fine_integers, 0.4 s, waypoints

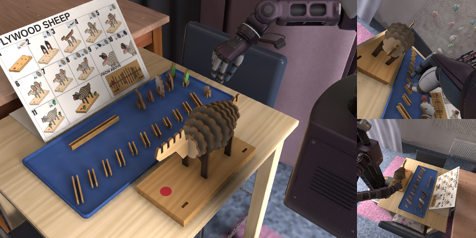R 440 -198 162, 16 20 -97, 15 96 22, 13, tips 13 22 104, 18 47 105, 3 49 102, -8 34 55, -18 33 50. Base. Camera -8 492 712, 50 -57 -65, -75 -66 0
43983,-19848,16168,2528,29737,3238,1321,1270,2229,10430,1756,4743,10458,309,4876,10239,-829,3381,5546,-1810,3274,4998,0,0,0

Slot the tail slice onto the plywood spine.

55424,-28380,9674,7177,30509,288,1286,1311,2191,10462,1755,4772,10483,311,4919,10275,-830,3410,5566,-1799,3291,5024,-3,4,1
